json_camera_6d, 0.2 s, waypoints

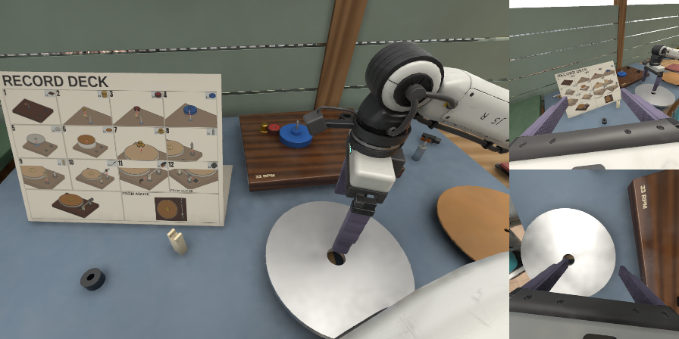R 163 85 438, 0 73 69, 27 -66 70, 123. L -365 43 75, 32 -36 88, 95 20 -26, 128. Base. Head -26 44. Camera 431, 0 -72 -69
{"right": {"position": [0.163, 0.085, 0.438], "rotation": [-0.963, -0.185, 0.196, 0.270, -0.662, 0.699], "gripper": 0.123}, "left": {"position": [-0.365, 0.043, 0.075], "rotation": [0.086, -0.912, -0.402, 0.945, 0.202, -0.257], "gripper": 0.128}, "base": [0.000, 0.000, 0.000], "head": [-0.460, 0.761]}

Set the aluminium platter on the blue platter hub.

{"right": {"position": [0.162, 0.102, 0.455], "rotation": [-0.961, -0.193, 0.199, 0.277, -0.666, 0.693], "gripper": 0.123}, "left": {"position": [-0.366, 0.044, 0.074], "rotation": [0.086, -0.909, -0.408, 0.944, 0.206, -0.259], "gripper": 0.128}, "base": [0.000, 0.000, 0.000], "head": [-0.460, 0.761]}
